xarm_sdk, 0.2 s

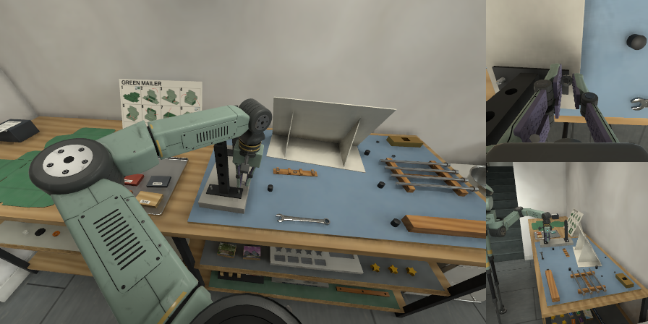R 677 15 91, 2 11 -99, -13 -99 -11, 14. Base. Camera 240 3 556, 75 3 -66, 3 -100 0
arm.set_servo_cartesian([676.9, 14.9, 90.7, -173.8, -0.2, -7.7])
arm.set_gripper_position(96)
base.move(0.0, 0.0, 0.0)

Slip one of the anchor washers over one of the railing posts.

arm.set_servo_cartesian([670.7, 26.8, 85.9, -173.1, -0.1, -8.1])
arm.set_gripper_position(84)
base.move(0.1, -0.2, 0.0)
